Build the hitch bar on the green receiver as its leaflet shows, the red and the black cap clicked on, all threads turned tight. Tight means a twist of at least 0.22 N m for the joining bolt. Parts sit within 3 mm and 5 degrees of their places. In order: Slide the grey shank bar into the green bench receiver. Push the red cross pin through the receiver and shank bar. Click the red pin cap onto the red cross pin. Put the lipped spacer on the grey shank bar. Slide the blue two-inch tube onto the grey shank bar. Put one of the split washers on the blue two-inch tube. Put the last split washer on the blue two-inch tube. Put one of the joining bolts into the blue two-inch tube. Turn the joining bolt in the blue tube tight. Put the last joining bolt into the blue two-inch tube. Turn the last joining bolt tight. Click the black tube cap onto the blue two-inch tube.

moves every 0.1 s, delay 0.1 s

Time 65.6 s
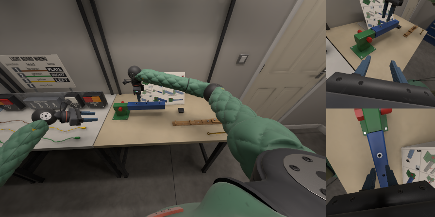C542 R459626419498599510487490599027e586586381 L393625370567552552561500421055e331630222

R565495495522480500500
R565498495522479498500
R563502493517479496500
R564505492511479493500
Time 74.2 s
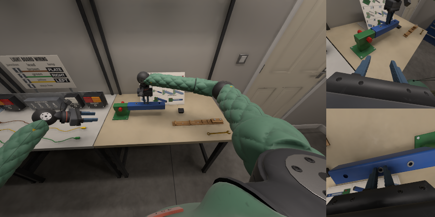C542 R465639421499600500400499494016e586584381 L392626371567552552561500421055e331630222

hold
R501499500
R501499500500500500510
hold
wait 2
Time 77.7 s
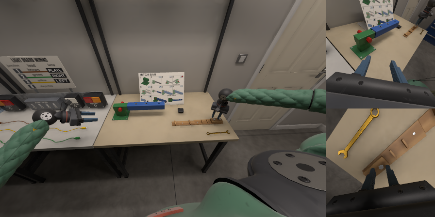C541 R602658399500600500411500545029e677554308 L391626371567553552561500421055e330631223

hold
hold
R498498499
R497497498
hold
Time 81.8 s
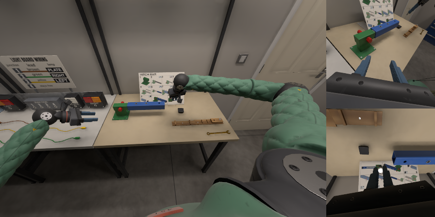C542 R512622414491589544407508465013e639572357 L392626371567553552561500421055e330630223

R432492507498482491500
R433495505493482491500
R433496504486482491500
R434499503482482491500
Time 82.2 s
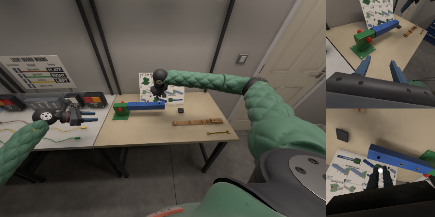C542 R483620417493595532421514440013e611573375 L392626371567553552561500421055e330630223

R434501502480483492500
R433504502480484493500
R439509503485488496500
R447515503491493498500
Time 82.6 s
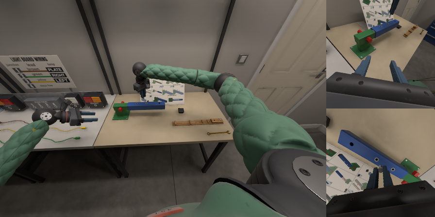C542 R455623419499600503438502421013e578574385 L393626371567553552561500421055e331630222

R467520502497497500500
R484520501
R496512501
hold
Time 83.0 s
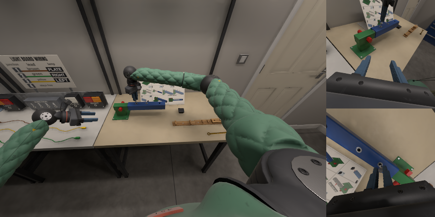C542 R445630420499600500440500420013e568578386 L393626370567553552561500421055e331630222

R501499500500500500500
hold
R501500499
R502501500500497500500
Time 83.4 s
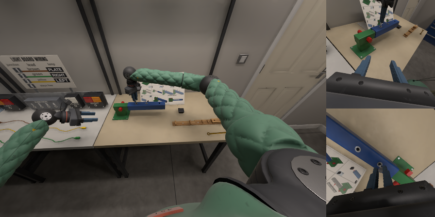C542 R445631420499600500440500420013e568578386 L393626371567552552561500421055e331630222

R502503500500494500500
R502504500500493500500
R502504500501492500500
R501504499501492500500
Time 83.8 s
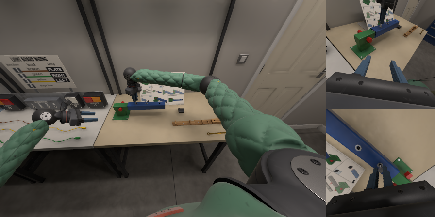C542 R445633420499600500449500414013e568578386 L393626371567552552561500421055e331630222

R501505499500492500500
R501499499500500500500
hold
hold
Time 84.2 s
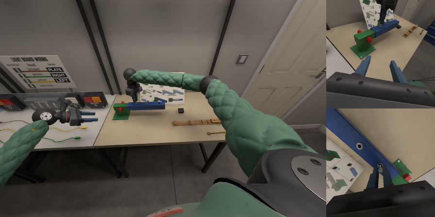C542 R445633420499600501452500413013e568578386 L393626371567552552561500421055e331630223

hold
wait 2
R502498500
R502496500
R501494499
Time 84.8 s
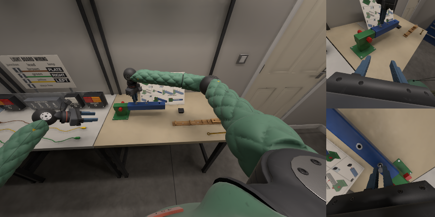C542 R445632420499600501451500413013e568578386 L393626371567552552561500421055e331630222

R501493499
R501493499
hold
hold
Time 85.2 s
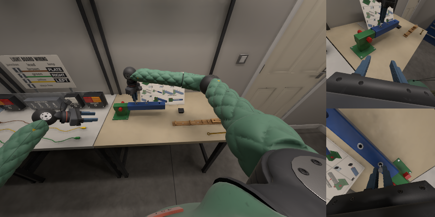C542 R445630420499600501451500413013e568577386 L393626371567552552561500421055e331630222

hold
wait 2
R503498499
hold
hold
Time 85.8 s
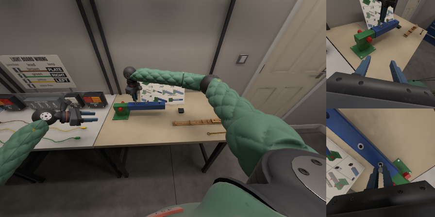C542 R445630420499600501451501413013e568577386 L393626371567552552561500421055e331630222

R501499500
hold
hold
R502501499500499500500
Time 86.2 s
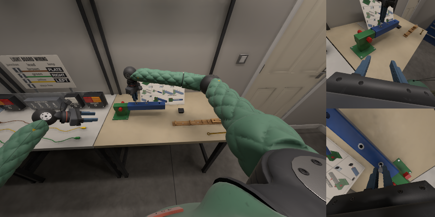C542 R445630420499600501451500413013e568577386 L393626371567552552561500421055e331630222

R502503499500497501500
R502504499500496501500
R501504499500497500500
R501504499500497500500
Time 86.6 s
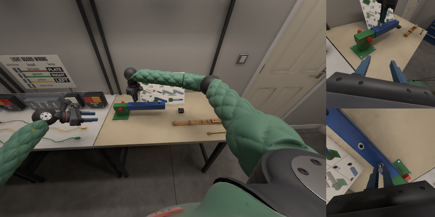C542 R445632420499600501455500410013e568578386 L393626371567553552561500421055e331630222

R501504499500497500500
R501505500500497500500
R501505499500497500500
R501504499500497500500
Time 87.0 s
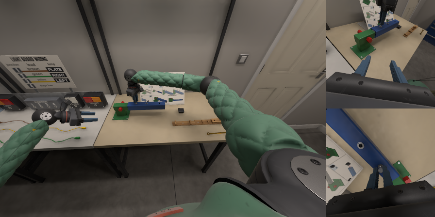C542 R445635420499600501460500409013e568579385 L393626371567552552561500421055e331630222

R502502500
R501501500
R501501500
hold
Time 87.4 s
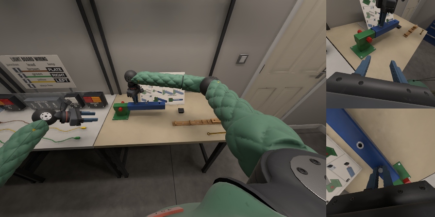C542 R445636420499600500461500408013e568580385 L393626371567552552561500421055e331630222

hold
R501500499500523501500
R501500499500546501500
R502500500500554501500
R502500500500555501500
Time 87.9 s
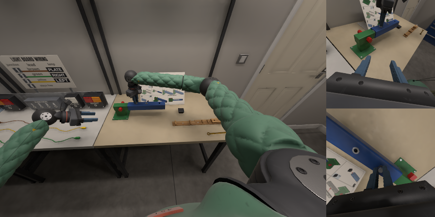C542 R445636420499600501426500432013e568582385 L393626371567552552561500421055e331630222

R501500500499555501500
R501500500499555500500
R501500500500556500500
R502500500500556501500
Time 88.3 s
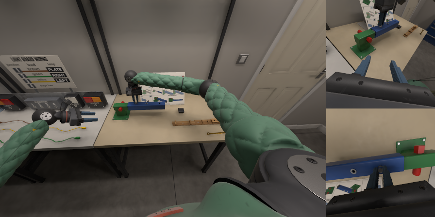C542 R445636420499600500400499507013e568585384 L393626371567552552561500421055e331630223

R502500500500555501500
R502500500500555501500
R502500500499556501500e492517496
R502500500499556501500
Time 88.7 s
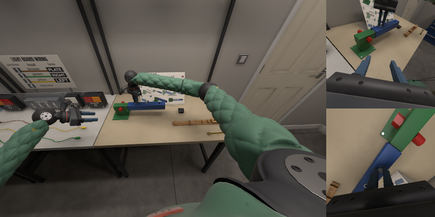C542 R445637420499600501436499577013e567590383 L393626371567552552561500421055e331630222

R502500500500556501500
R502500499500556500500
R502500499500556500500
R502500499499558501500
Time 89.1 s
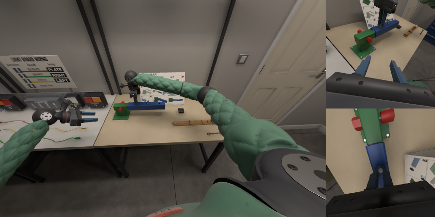C542 R445637420499600501514499599013e566595382 L393626371567552552561500421055e331630222

R502500499499558501500
R502500499500559500500
R502500499499559500500e488520494
R502500499499558501500
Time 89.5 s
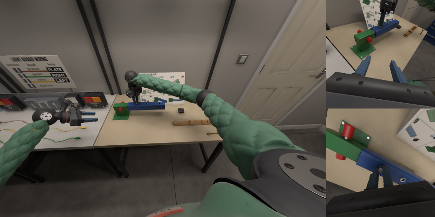C542 R445637420499600501584500555013e565602380 L393626371567552552561500421055e331630222

R502500499499558500500
R502500499499557500500
R502500499499558501500
R502499499499557501500
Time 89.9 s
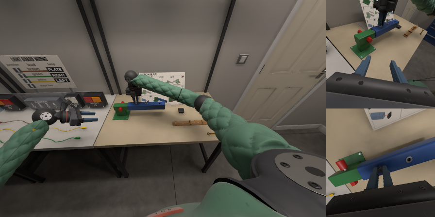C542 R446637420499600501596501473013e563608377 L393626371567552552561500421055e331630222

R502499499499558500500
R502500499499552500510
R501499499499530501500
R502499499500509501500
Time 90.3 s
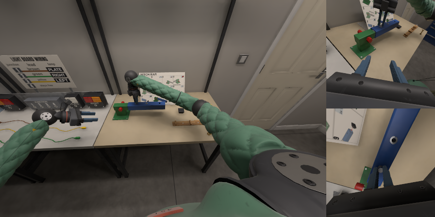C542 R446637420499600501550501414013e560614374 L393626371567552552561500421055e331630222

R502499499500501500500
R501499500
hold
hold
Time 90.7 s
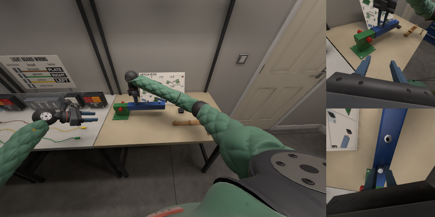C542 R445637420499600501548501412023e560615374 L393626371567552552561500421055e331630222

hold
hold
R502498499500476500500e497495503
R501498499501453500500
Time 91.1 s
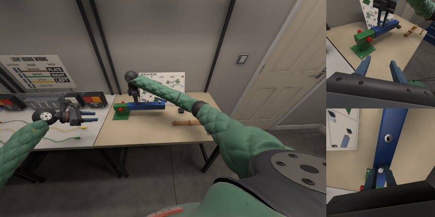C542 R446637420499600500560501420023e560614375 L393626371567552552561500421055e331630222

R501497499501444500500
R502498499501443500500
R501498499501442500500
R502498500501442500500
